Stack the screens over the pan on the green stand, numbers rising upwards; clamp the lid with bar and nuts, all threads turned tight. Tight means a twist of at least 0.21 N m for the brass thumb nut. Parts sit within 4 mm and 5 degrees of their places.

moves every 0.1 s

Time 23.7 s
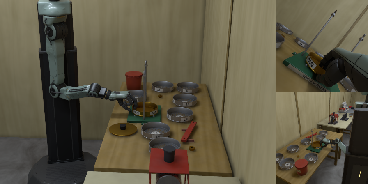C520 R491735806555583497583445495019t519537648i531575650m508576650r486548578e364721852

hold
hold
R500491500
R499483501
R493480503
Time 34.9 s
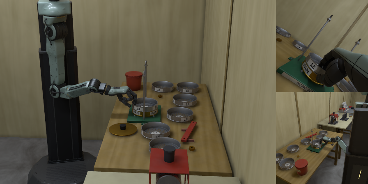C520 R491727806556583497583444494020t519536649i531575650m509576650r487548579e366721851

R500485501
R496482504
R491482510
R496487524
R506492539
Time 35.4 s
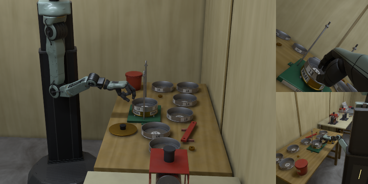C520 R489718811556583497583444494020t519537649i531575650m509576650r487549580e364721852

R513497546500500499500
R515501548
R516501548
R517500547500499499500
R522500545500499498500
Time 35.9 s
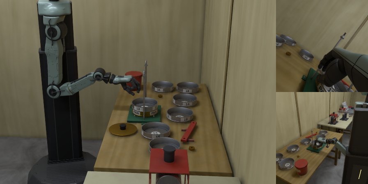C520 R497718838556582497582443494020t519537649i531575650m509576650r487549580e361721850

R529501541
R537502535
R543502528
R547503519
R550503510
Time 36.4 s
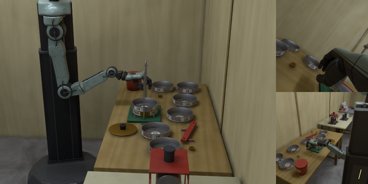C520 R518719856558582497582442494020t519537649i531575650m509576650r487549580e380721850

R552502504
R553502500
R553502498
R553501498499500500500
R548505499
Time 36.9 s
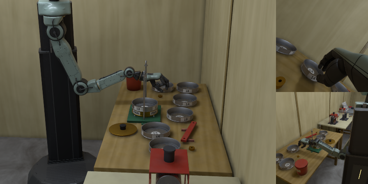C520 R547720858557582497582443495020t519537649i531575650m509576650r487549580e407714851

R542512499
R529517499
R514517498
R504513497
R500506497
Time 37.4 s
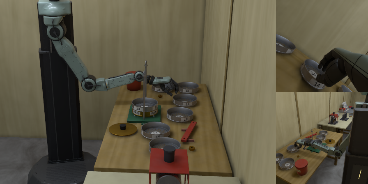C520 R561728858557582496582443495020t519537649i531575650m509576650r487549580e418709852

hold
R500501499
hold
hold
R500501499
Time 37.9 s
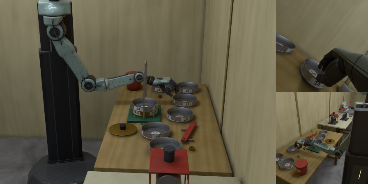C520 R561728858557582496582442495020t519537649i531575650m509576650r487549580e418709852

R499508499
R499516500500500499500
R499519500
R499517500
R499513500
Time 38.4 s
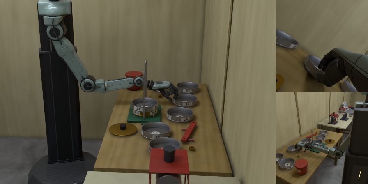C520 R560737858558581496581442495020t519537649i531575650m509576650r487549580e417710852

R500509500
R500505500
hold
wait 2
Rt500504500i500496500m499497500
Rt500506500i500495500m499495500
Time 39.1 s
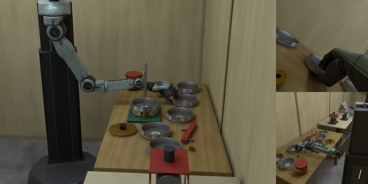C520 R560738858558581496581442495019t519537649i531575650m508576650r487549580e416710852

Ri500495500m500495500
Rt500505500i500495500m500495500
Rt500500499i500495500m500495500
Rt500499500i500494500m500495500
Ri500499500m500495500
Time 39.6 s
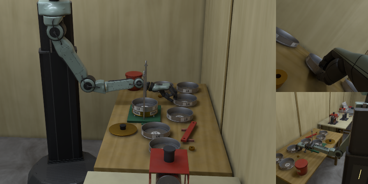C520 R561738858558581496581442495007t519541649i531568651m508568650r487549580e416710852

Rm500495500
Rt500505499i499496499m500499499
Rt501512496i499492497m500497497r500500497
Rt502518494i498490497m499494496r500500496
Rt502518494i498490497m499492496
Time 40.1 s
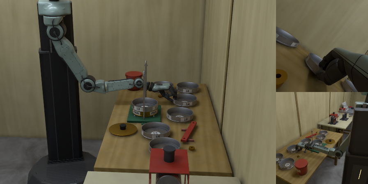C520 R560738858558581496581442495003t519543648i531565650m508566649r487549576e416710852

R500494500i498491497r500500497
R500485500r500500497
R500471499500501499500r500500497
R498458498500502499500t503518494r500501497
R497450497500503499500r500501497
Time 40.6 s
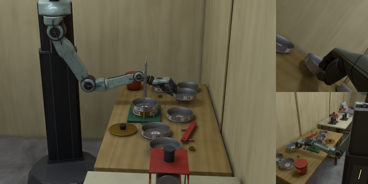C520 R560725857558582495581442493003t519543648i531564650m508566650r487549572e417710852

R496446495500504499500
R496445493500505499500r500501497
R495445491500505499500
R495446489500505500500
R495446487500505500500r500501498
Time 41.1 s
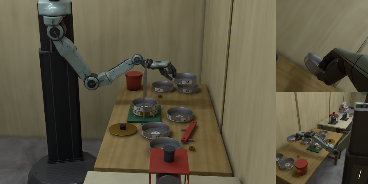C520 R557695852557582490580442486003t519543648i531564650m508566650r487551569e423706852

R494447484500504499500
R492449481500503499500
R489453475
R486458468
R481470461499498500500
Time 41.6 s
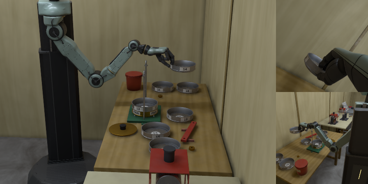C520 R552669838557581489580442483003t519543648i531564650m508566650r487551567e431700848

R476483456499495500500
R472498456500495499500
R467509458501495499500
R464518465500495500500
R461525473500497500500
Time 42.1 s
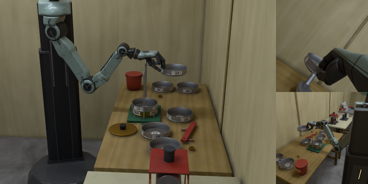C520 R534673816558582494581442491003t519543648i531564650m508566650r487551567e422706835

R460530480500498499500
R459533486
R459535490
R459536492
R460535494500499500500
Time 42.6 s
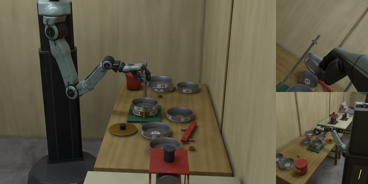C520 R512692809558581495581442492003t519543648i531564650m508566650r487551567e396717837

R460535495
R461534495500499500500
R464532496500499500500
R472527497500499500500
R482520498500499500500
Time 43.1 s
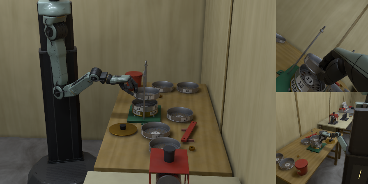C520 R493709807558581496581442494003t519543648i531564650m508566650r487551567e373721847

R490512499
R496505499t504518494m499491495
hold
hold
hold
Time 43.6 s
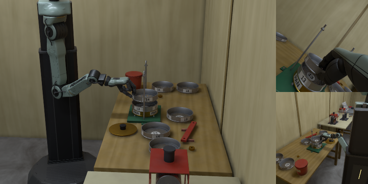C520 R491711807558582496581442494003t519543648i531564650m507565649r487551567e370721849

R499501497502500503500
R499503494503500507500
R500503495502500507500
R502503499501500505500
R504501501500500503500
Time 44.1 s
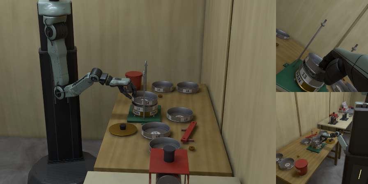C520 R491713805549587499587451493003t519543648i531564650m507565649r487551567e375721845

R504501500
R502504500500500498500
R499508500500500495500
R497509500500500494500
R496508500499500494500
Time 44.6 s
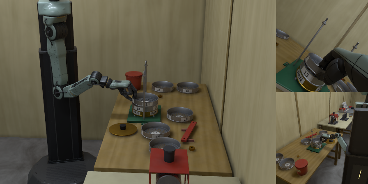C520 R492717805553585499585447493002t519543648i531564650m507565649r487551567e372721847

R497506500499500495500
R498505501500500497500
R498502501500500498500
R498501500
hold
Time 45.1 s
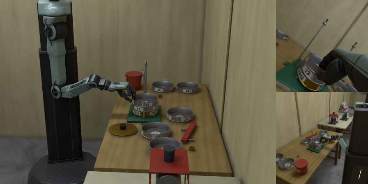C520 R491719805556583498582444493002t519543648i531564650m507565649r487551567e369721849

hold
hold
hold
hold
R500499500
hold
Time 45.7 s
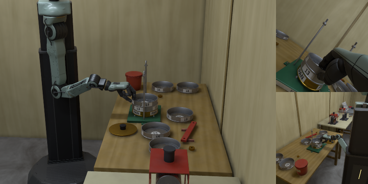C520 R491719805556583498583444493002t519543648i531564650m507565649r487551567e369721849

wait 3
R500500500500500500500t502509497i499496498m500496498
Rt500501500i500499500m500499500
Rt500499500i500501500m500501500
hold
Rt500499500i500501500m500501500
Ri500501500
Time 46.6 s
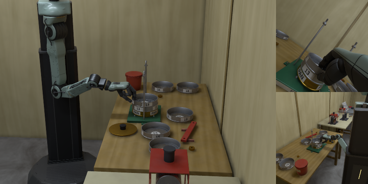C520 R491719805556583498583444493006t519541648i531566650m508568650r487551567e369721849

Rt500495500i500505500m500505500r500500501
Rt501492500i500512500m500509499r500498506
Ri500509500r500497508
Rt501498500i500505500m500504500r500497508
Rt500502500r500499506
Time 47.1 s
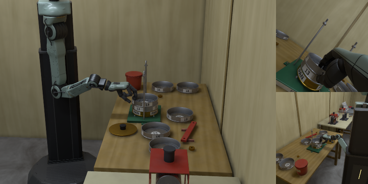C520 R491719805556583498583444493022t520534648i531576650m508576649r487548576e369721849

Rr500500504
Rr500501503
hold
Rr500500501
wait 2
R500492500
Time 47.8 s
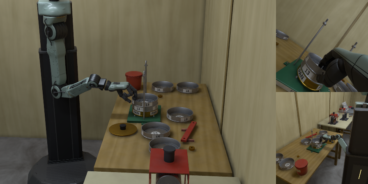C520 R491719805556583498583444493020t519536648i531576650m508576649r487548580e369721849

R499484500
R493481498500501500500
R489483493500502500500
R494491478500506500500
R503499464500510499500
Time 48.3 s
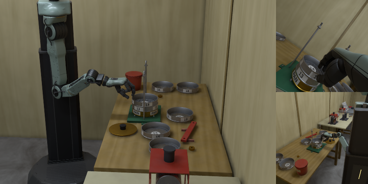C520 R488711800556583495582444489020t519536648i531576650m508576649r487548580e371721848

R509504456499512499500
R511507453499513500500
R513507453499513500500
R515508454499512500500
R518509456499512500500
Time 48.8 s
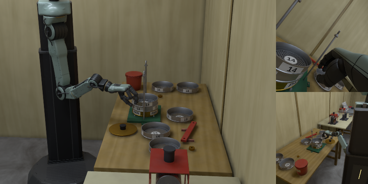C520 R494714775554582482577443472020t519536648i531576650m508576649r487548580e380721840

R522510458499512500500
R526510459499512500500
R527511461499512500500
R522516468498510500500
R517521476498507500500
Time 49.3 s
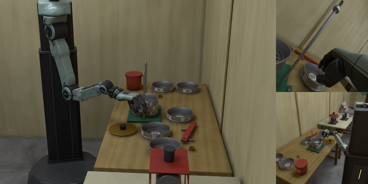C520 R507721752549582471570443457020t519537648i531576650m508576649r487548580e392717830

R509520487499504499500
R503516495
R501511499
R500504500
hold
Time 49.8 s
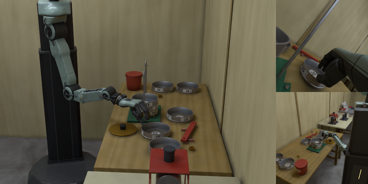C520 R510728749548582469568442455020t519536648i531576650m508576649r487548580e393717829

hold
hold
R501509501
R501517501
R500519500500501501500
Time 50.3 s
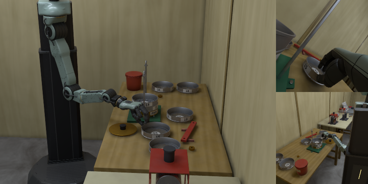C520 R510733749548582469568443455020t519537648i531576650m508576649r487548580e393717830

R500517500
R500513501499500500500
R500509500
R500505500
hold
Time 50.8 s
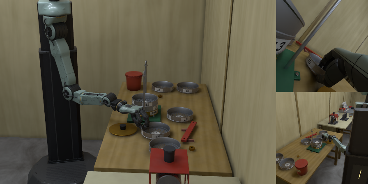C520 R510738749548582468568442455020t519537648i531576650m508576649r487548580e392717830

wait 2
Rt500503500i500496500m500497500
Rt500504500i500494500m500496500
Rt500504500m501496500
Rt500504500i500494500m501496500
Rt500504500i500494500m500496500
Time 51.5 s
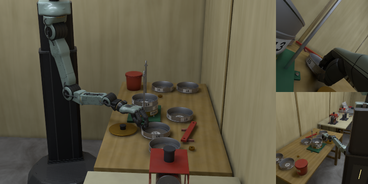C520 R510738749548582468568443455011t520541649i531570650m508571650r487548580e392717831

Rt500501500i500494500m500495500
Rt500498500i499499499m500495500
Ri499499499m500495500
Rm500495500
Rt500506499i500496499m500499499
Rt501513496i499493498m499497497r500500497
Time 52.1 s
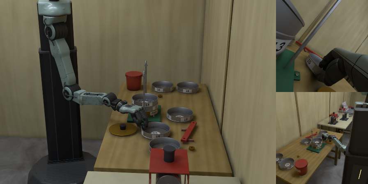C520 R510738749548582468568442455006t519540649i531566650m509565650r487548580e392717830

Rt502519494i498491497m499494496r500500496
R500495500i498491497
R499486501i498491497r500500497
R494474503500499499500m499493497r500500497
R485465506500498499500r500500497
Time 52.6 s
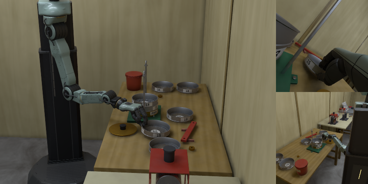C520 R509733749547582468569443455004t519543648i531565650m508566650r487549574e392717831

R474464511500498499500m499492496r500501497
R463470516499497500500m500491495r500501497
R457476518499496500500
R455479519500496499500r500501497
R455480520500496499500
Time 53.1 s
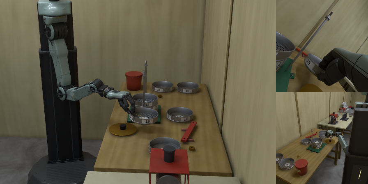C520 R489717758549582471571443459003t519542648i530565650m509565650r487550570e380720839

R455480521500496500500
R457479524500495500500t503517495r500501498
R460479528500493499500
R466481534500491499500
R473484541501488500500
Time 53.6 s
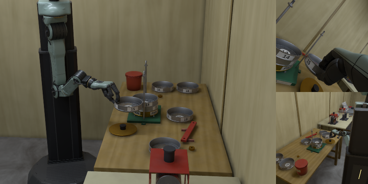C520 R466707773553582477575442468003t519543648i530565650m509565650r487551567e368721851

R484487545501486500500
R498490548500486500500
R512494547500489500500
R524497543501492499500
R530499536
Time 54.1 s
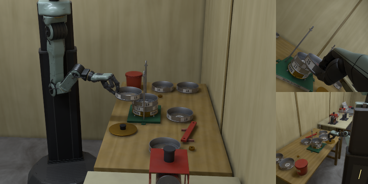C520 R468702798556582488581443484003t519543648i530565650m509565650r487551567e362721857

R531500528500500499500
R532499523500503499500
R532499519501506499500
R532500516500509499500
R530500513500509498500
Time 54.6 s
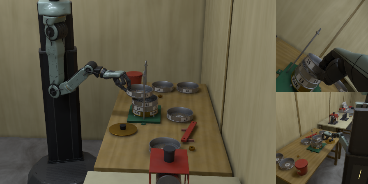C520 R485703810554583484579444477003t519543648i530565650m509565650r487551567e365721851

R524500510500508498500
R515501507500506498500t504516495r500501500
R507501503
R502500501499501499500
hold
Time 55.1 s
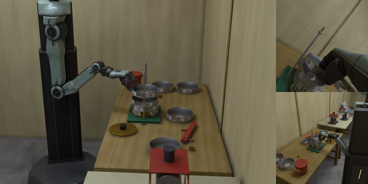C520 R493703813553582479576443470003t519543648i530565650m509565650r487552567e368721849

R500499500
hold
hold
R498501497501500501500
R497504495502500503500
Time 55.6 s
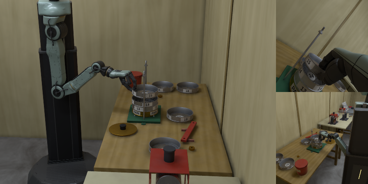C520 R492704813552583480577444469003t519543648i530565650m509565650r487552567e369721849

R499504496502500504500
R502503499502500504500
R504501499501500503500
R504501498
R502504499500500498500
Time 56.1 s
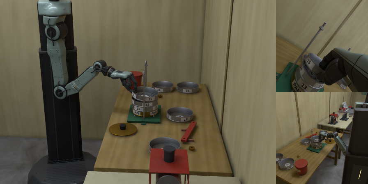C520 R493706811546587482581450468003t519543648i530565650m509565650r487552567e374721848

R499507500499500496500
R497509501498500495500
R496508502498500495500
R497506502498500495500
R498505502498500496500
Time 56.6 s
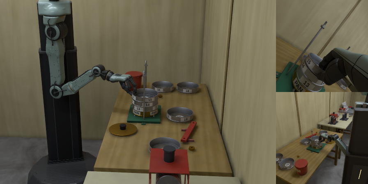C520 R493710812553583480577444469003t520543648i530565650m509565649r487552567e365721850

R498503502
R498501501
hold
hold
R500499500
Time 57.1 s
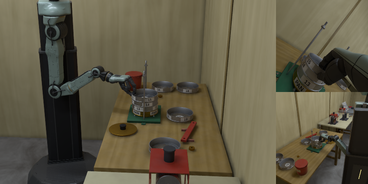C520 R492711812554582479576443470003t520543648i530565650m509565649r487552567e363721851

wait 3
R500500500t503514495i499493497m499493496
Rt501506498i499497499m499497498
Rt500499500i499500500m500501500
Ri500501500
Rt500499500
Ri500501500m500501500
Rt500498500i500502500m500502500
Rt501494500i500508500m500508500r500499502
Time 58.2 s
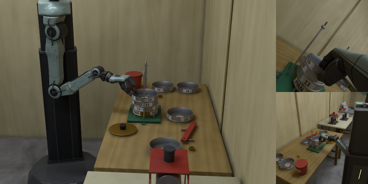C520 R492711812554582479576442470009t519540648i530568650m509568650r487552567e363721851

Rt501492500i500509499m500509499r500497507
Rt500495500i500507500m500506500r500497508
Rt500499500i500503500m499502500r500498508
Rt500502500r500499506
hold
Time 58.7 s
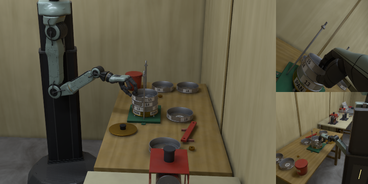C520 R492711812554582479576442470021t520535648i530576650m508576650r487548578e363721851

Rr500500502
hold
Rr500500501
R500494500
R499486501
R496482506500499500500
